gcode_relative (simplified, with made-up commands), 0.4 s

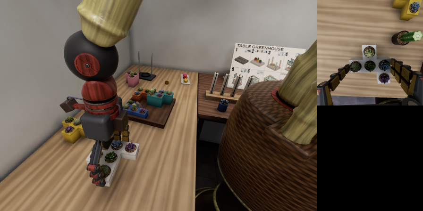R 167 534 108, 0 2 -100, 84 -54 -1, 124. Base. Camera -101 534 464, 74 -36 -57, -41 -91 4

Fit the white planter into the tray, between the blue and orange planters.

G91 G1 X84.5 Y-48.0 Z42.6 A-0.2 B0.1 C-24.3 S111.8
